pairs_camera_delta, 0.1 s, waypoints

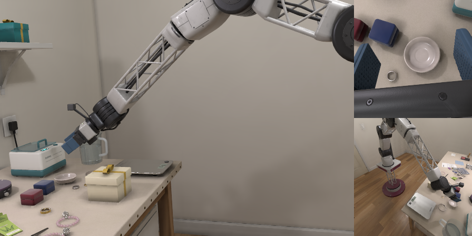R -391 97 1334, -78 63 -6, -20 -16 97, 94. Camera 437, -6 -98 -17

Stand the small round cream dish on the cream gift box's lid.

position x=-20 y=+7 z=+0 rotation rx=-0.2 ry=+0.2 rz=+1.8
